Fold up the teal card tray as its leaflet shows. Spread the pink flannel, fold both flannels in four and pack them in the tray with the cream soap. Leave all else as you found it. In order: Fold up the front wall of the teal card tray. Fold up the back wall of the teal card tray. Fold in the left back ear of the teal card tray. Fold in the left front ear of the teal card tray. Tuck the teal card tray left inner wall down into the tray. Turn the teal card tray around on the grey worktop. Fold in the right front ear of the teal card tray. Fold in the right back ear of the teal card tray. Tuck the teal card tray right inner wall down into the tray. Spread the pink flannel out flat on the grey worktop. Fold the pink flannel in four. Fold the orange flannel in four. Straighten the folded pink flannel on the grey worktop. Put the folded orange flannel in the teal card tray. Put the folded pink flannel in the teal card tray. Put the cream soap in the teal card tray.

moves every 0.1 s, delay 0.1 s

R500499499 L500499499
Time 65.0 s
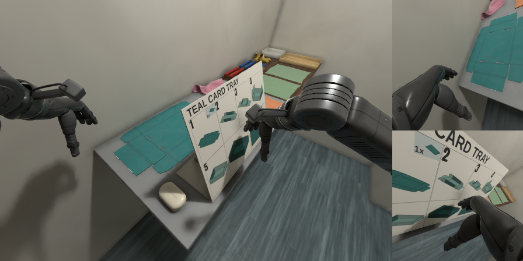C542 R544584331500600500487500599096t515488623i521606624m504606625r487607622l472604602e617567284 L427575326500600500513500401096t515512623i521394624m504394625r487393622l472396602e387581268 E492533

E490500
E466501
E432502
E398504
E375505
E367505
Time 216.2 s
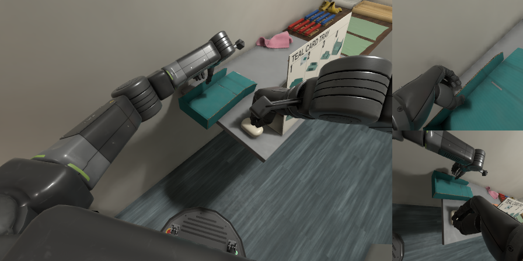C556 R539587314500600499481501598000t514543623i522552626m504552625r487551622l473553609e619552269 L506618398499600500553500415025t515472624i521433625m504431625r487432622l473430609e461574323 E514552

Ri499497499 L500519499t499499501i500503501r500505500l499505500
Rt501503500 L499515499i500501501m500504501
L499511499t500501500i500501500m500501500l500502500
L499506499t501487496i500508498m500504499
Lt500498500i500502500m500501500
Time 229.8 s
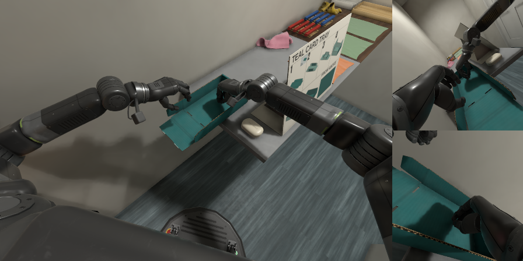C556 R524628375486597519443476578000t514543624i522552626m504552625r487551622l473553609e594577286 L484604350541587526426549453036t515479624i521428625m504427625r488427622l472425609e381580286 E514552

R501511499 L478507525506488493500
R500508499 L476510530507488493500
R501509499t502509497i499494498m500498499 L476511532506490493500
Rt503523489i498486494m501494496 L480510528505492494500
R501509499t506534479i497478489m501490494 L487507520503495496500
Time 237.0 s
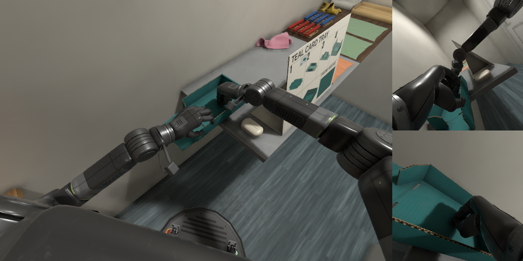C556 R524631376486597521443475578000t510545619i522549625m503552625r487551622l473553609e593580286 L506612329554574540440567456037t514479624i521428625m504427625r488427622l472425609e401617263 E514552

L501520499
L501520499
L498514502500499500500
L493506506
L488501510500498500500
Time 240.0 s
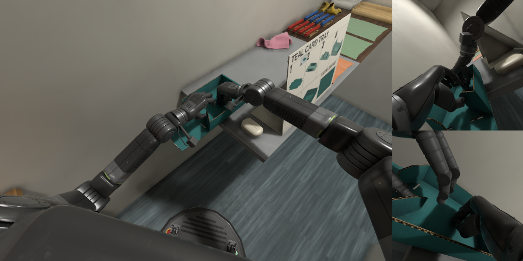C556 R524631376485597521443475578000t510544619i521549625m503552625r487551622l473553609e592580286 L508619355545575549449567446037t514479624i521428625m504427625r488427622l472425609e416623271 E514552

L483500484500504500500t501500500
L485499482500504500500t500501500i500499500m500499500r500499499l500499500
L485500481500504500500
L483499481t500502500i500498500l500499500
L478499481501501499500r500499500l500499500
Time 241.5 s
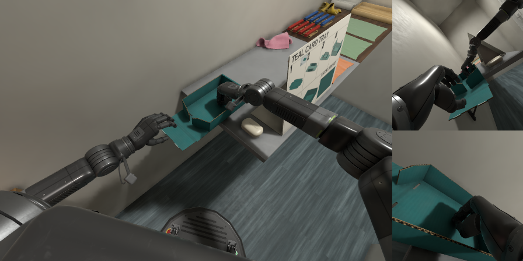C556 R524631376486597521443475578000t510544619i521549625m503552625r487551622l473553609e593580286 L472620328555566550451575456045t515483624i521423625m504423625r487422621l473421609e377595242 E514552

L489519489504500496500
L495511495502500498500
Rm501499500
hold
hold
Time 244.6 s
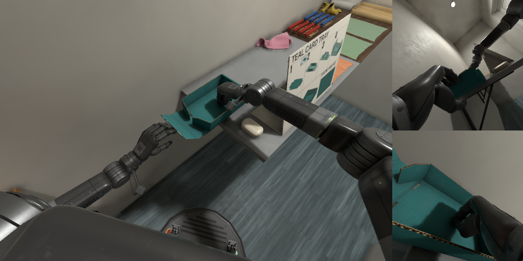C556 R525631376486597521443475578000t510545619i521549625m503552625r487551622l473553609e593580286 L474628329567541562470591473046t515484624i521423625m504424625r487422621l473420609e386606239 E514552

Rt499500500 L511486510502500497500
L512487511503500497500m500496500
L513488511503500497500m500495501
L514489511502500498500
L514490512502500498500
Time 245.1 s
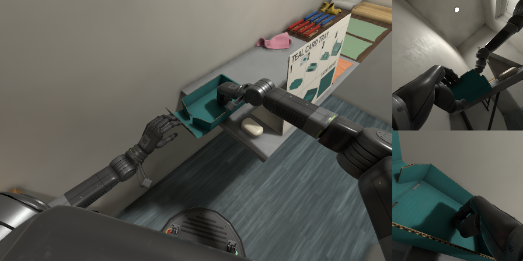C556 R525631376486597521443475578000t510545619i521549625m503552625r487551622l473553609e593580286 L479622334569534564475594477047t515484624i521423625m504422625r487422621l473420609e390610243 E514552

L515492513503500497500i500498501m500496501l500499500
L516494514504500496500
L518496515505500495500r500499500
L518498515505500494500m500501499
L518499515m500503499
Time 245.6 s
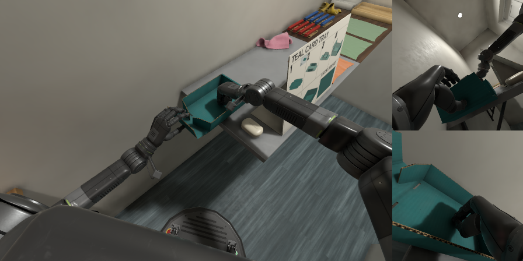C556 R525631376486597521443475578000t510545619i521549625m503552625r487551622l473553609e593580286 L486618340571526566481597483051t514486624i521421626m504418626r487421621l473419609e396616249 E514552

L516498514499500501500
L514496513494500507500t501498501
L511495511491500511500t501497501
L510495510489500512500
L510496509488500513500t501494500
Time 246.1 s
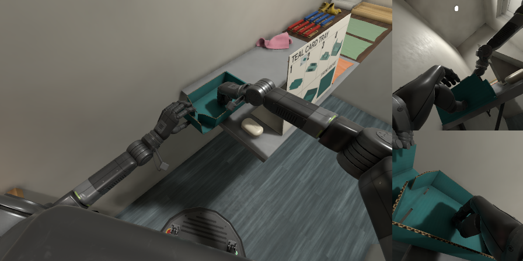C556 R525631376486597521443475578000t510545619i521549625m503552625r487551622l473553609e593580286 L492617346569536563473593476052t514488625i521421626m504421625r487421621l473419609e399618255 E514552

L510496508488500514500
L510496508488500514500t501493500
L510497509487500513500t502492500
L511497509487500513500t502491499
L511498509488500514500t502490499
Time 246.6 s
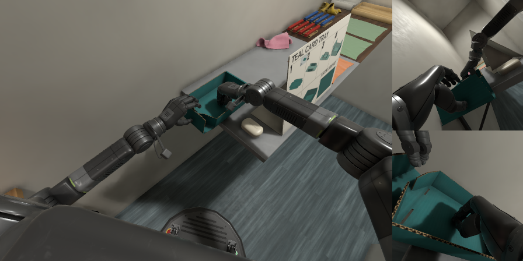C556 R525631376486597521443475578000t510545619i521549625m503552625r487551622l473553609e593580286 L496617349557563552453577457053t515489625i521421626m504421625r487421621l473419609e397614264 E514552

L511498509488500514500t502489499
Rt499500500 L511499509488500514500t502488499
L510501508487500514500t501488499
L509502507489500512500t501489499
L507503505491500510500
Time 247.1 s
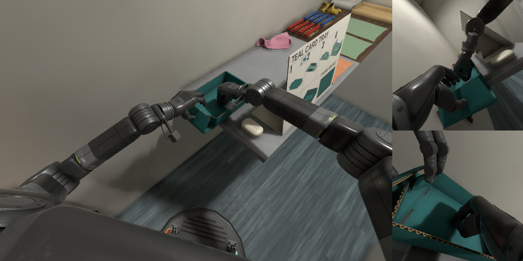C556 R525631376486597521443475578000t510544619i521549625m503552625r487551622l473553609e593580286 L499617352539584537438554443047t516483624i521421626m504421625r487421621l473419609e400609280 E514552

Rt499499500m500500501 L504502503494500507500
L502501501t500496500
Lt500497500
Lt500499500
Lt500499500
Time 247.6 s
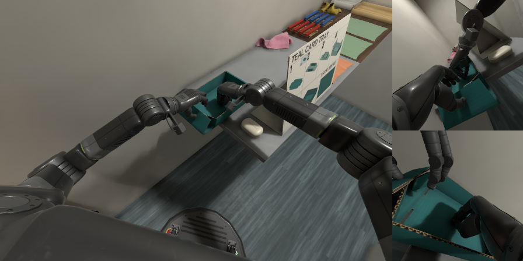C556 R525631376486597521443475578000t510544619i521548625m503552625r487551622l473553609e593580286 L500618353533589531434545440044t516480624i521421626m504421625r487421621l473419609e403607287 E514552

Lt499500500m500501500
L500497499501500498500
L498493498502500497500t499500500i500501500r500501500
L495489495504499496500
Rm500500501 L493487493505498495500t500500499
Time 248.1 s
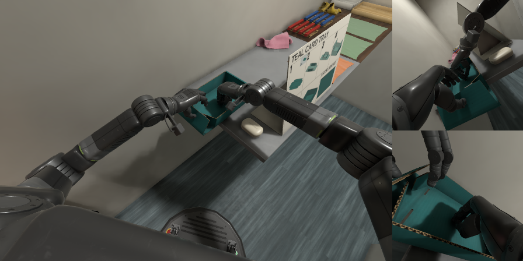C556 R524631376486597521443475578000t510544619i521548625m503552625r487551622l473553609e593580286 L500617353535588532435547440046t515483624i521422626m504422625r487421621l473419609e402607286 E514552

L489488490507499493500
L487491487507500493500t500501500
L484495484507500493500r500499500
L483497483507500493500t500501501i500499500m500499500l500499500
L482501483507500493500
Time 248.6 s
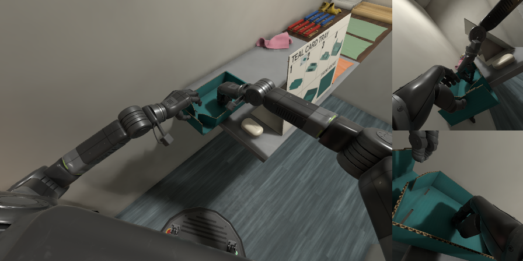C556 R525631376486597521443475578000t510544619i521548625m503552625r487551622l473553609e593580286 L494612347544580542442560445048t515485624i521422626m504422625r487421621l473419609e395608276 E514552

L482503482506500493500t501501500i500498499m500498500r500498500l500499500
L482506482506500493500t500501500
L482507482506500493500t500502500i500498500m500498500l500498500
L483509484507500493500t500502500r500499500
L485511485507500493500t500503500i500498500m500498500r500498500l500498500
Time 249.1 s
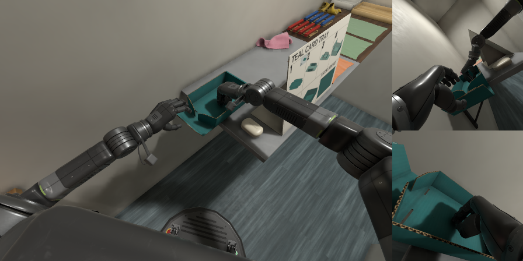C556 R525631376486597521443475578000t510544619i521548625m503552625r487551622l473553609e593580286 L485614339553569550450573453052t515486625i521419625m504420625r487419621l473417609e387606258 E514552

L488511488506500494500t500502500
L491509491504500496500
L495505496502500498500
hold
Rt499500500 L501500500
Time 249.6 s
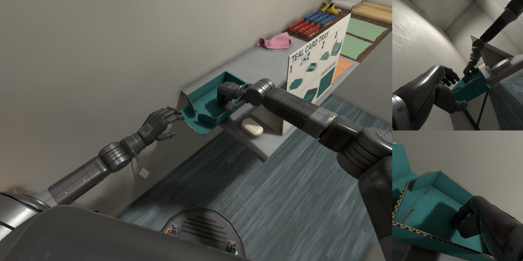C556 R525631376486597521443475578000t510544619i521548625m503552625r487551622l473553609e593580286 L480618334558560555456580459055t515488625i521418625m504418625r487418621l473416609e385606246 E514552

hold
hold
hold
L499504499501500498500
L497508498503500497500
L496514498505500495500
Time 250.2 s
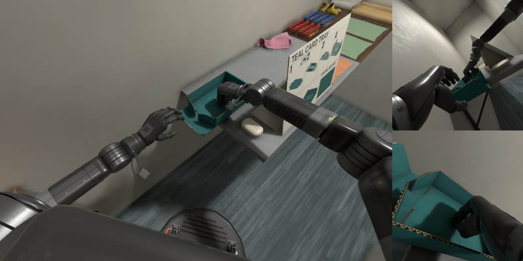C556 R525631376486597521443475578000t510544619i521548625m503552625r487551622l473553609e593580286 L480618334558560555456580459055t515488625i521418625m504418625r487418621l473416609e385606245 E514552

L496517498506501494500
L500521500505501494500
L504521503504500495500
L508516507503500497500
L509510509503500497500
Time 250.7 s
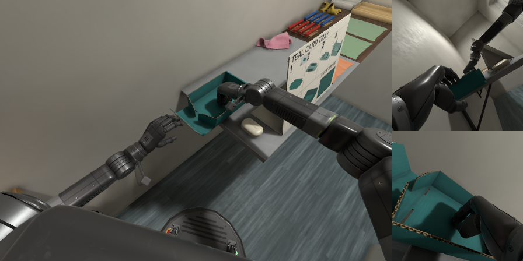C556 R525631376486597521443475578000t510544619i521548625m503552625r487551622l473553609e593580286 L479626334563550559464587466055t515488625i521418625m504418625r487418621l473416609e389609242 E514552

L511503511
L514502512501500498500
L515500513501500499500
Rt499501500 L514501512501500499500
L513500511501500499500
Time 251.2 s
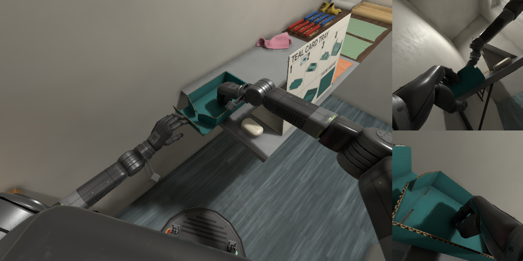C556 R525631376486597521443475578000t510544619i521548625m503552625r487551622l473553609e593580286 L485629339565545561467589469055t515488625i521418625m504418625r487418621l473416609e395615247 E514552

L512501511501500499500
L511501510
L510502509t500499500r500501500l500501500
L509501508500500500500i500501500m500501500
L508501507t500497500i500503500m500503500r500503500l500502500
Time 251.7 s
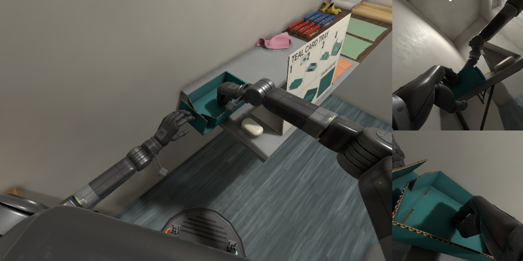C556 R525631376486597521443475578000t510544619i521548625m503552625r487551622l473553609e593580286 L490629344566543562468590471055t515488625i521418625m504418625r487418621l473416609e400618252 E514552

L506500506t500495499m500501500l500502500
L506500505499500501500t501486498i500507500m500502500r500505500l500504500
L505499504498500502500t502474494i500513498m500506499
L505498504498500502500t502472493i500516497m500508499r500505500l500505500
L504498504498500503500t502475493i500516497m500510499r500506500l500507500
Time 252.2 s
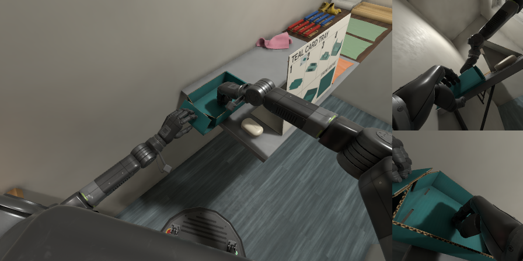C556 R525631376486597521443475578000t510544619i521548625m503552625r487551622l473553609e593580286 L493630347566544561468590470036t516474623i521425625m504423624r487423621l473420609e402619255 E514552

Rt499500500 L504497504497500504500t501490498i500509499m500504500
L505496504496500505500t500496500m500504500r500507500l499507500
L506496505495500505500t500499500i500504499m500502500r500504500
L506496505495500505500t500499500i500501500m501500500r500499500l500499500
L504496504496500504500t500497499i500499500m500499500l501496500
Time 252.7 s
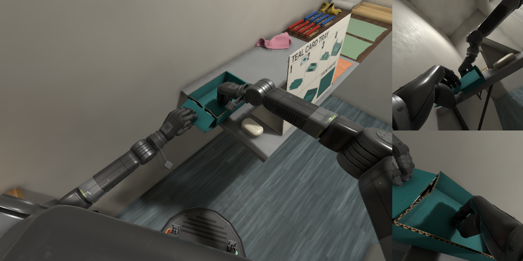C556 R525631376486597521443475578000t510544619i521548625m503552625r487551622l473553609e593580286 L494628348563551559463586466018t516465622i521433624m504431624r487431621l472430609e401618258 E514552

L503495502497500503500i500498500m500498500
L503494502t500496498i500498500m499500500r500499500l501500500
L503494502499500501500m500501500r500501500l500501500
L503495502t501495498r500501500
L502496502500500501500t501493498i500501500m500501500
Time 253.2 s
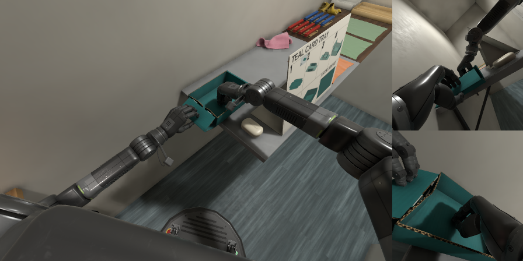C556 R525631376486597521443475578000t510544619i521548625m503552625r487551622l473553609e593580286 L495627349561556556459583462022t516468622i521432624m504431624r487429621l474427609e400617260 E514552

Lt501491497
Lt501489496
Lt501488496i500501500
Lt501487496
Lt501486496
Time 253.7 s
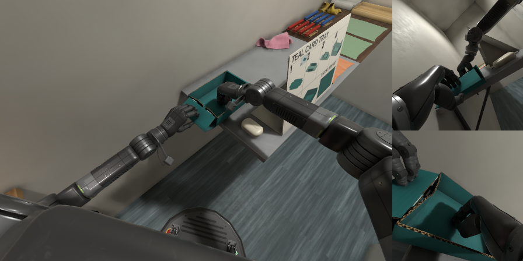C556 R525631376486597521443475578000t510544619i521548625m503552625r487551622l473553609e593580286 L495627349560557556458582462022t516469622i521432624m504431623r487429621l473427609e400617260 E514552

Lt501485495m500501501
Lt501485495i500502500
Lt501484494m500502500
Li500502500
Lt501484494m500503500
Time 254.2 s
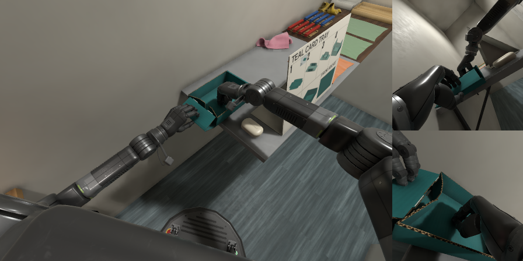C556 R525631376486597521443475578000t510544619i521548625m503552625r487551622l473553609e593580286 L495627349560557556458582462021t516466622i521432624m504430625r487429621l473427609e400617260 E514552

Lt502483493i500503499m500504499
hold
Lt502483492
Lt502482493m500505499
Li500504499m500506498
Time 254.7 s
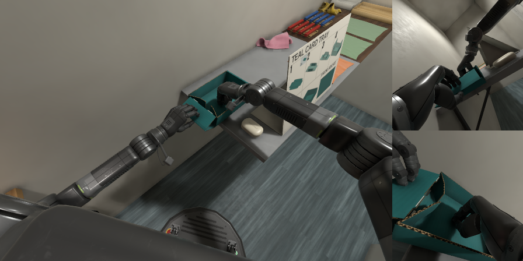C556 R525631376486597521443475578000t510544619i521548625m503552625r487551622l473553609e593580286 L495627349560557556458582462020t516465621i521432624m504429625r487429621l473427609e400617260 E514552

hold
hold
Lm501506498
hold
Li500505500
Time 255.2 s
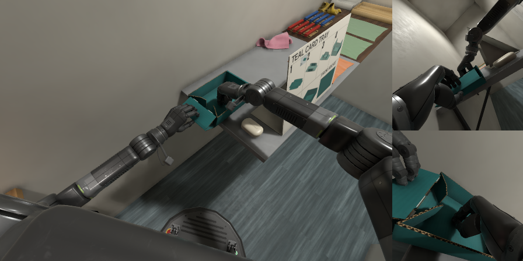C556 R525631376486597521443475578000t510544619i521548625m503552625r487551622l473553609e593580286 L495627349560557557458582462018t516464621i521432624m504431624r487429621l473427609e400617260 E514552

L502497500500500499500t501486495i500502500m500503499r500498500l500498500
L503496500t501484494i499504499m500505499r500499500l499500500
L503495501501500498500t501489495i499500499m500500499r500496500l500496500
L503494501502500498500t501484494i500504499m500504499r500502500l500502500
L503494501502500498500t501490496i500497500m500497500r500497500l500496500
